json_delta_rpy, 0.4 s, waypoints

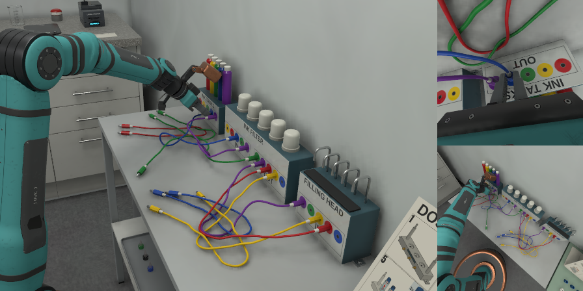R 682 508 67, 70 9 -70, -7 100 5, 13. Camera 240 -906 710, 29 84 -46, 95 -32 2

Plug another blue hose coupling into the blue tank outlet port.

{"arm": {"position": {"x": 13.0, "y": 1.8, "z": -1.5}, "rotation": {"roll": -3.0, "pitch": -1.8, "yaw": 0.1}, "grip": 0.00}}
